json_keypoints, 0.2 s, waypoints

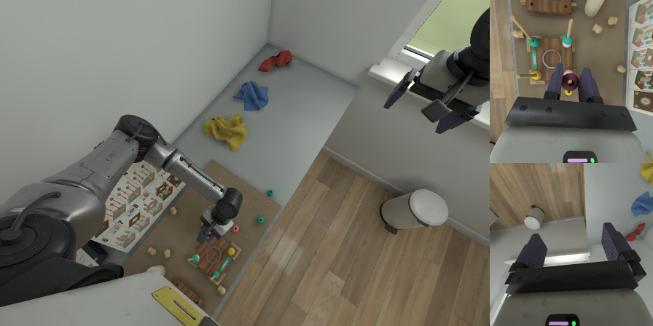R 611 -109 1448, 0 0 -100, 0 100 0, 94. L 173 165 1022, -66 12 -74, 18 98 0, 28. Base. Camera 207 33 1790, 31 21 -92, 56 -83 0
{"right": {"points": [611.2, -109.1, 1568.0, 611.2, -166.2, 1448.0, 611.2, -52.2, 1448.0]}, "left": {"points": [251.8, 151.0, 1111.3, 177.0, 189.2, 1022.3, 168.4, 141.7, 1022.2]}, "base": [0.0, 0.0, 0.000]}

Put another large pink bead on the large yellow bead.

{"right": {"points": [611.2, -109.5, 1568.1, 611.3, -166.5, 1448.1, 611.3, -52.5, 1448.1]}, "left": {"points": [244.3, 95.2, 1110.2, 168.6, 129.2, 1021.2, 161.5, 89.5, 1021.2]}, "base": [-0.2, 0.0, 0.000]}
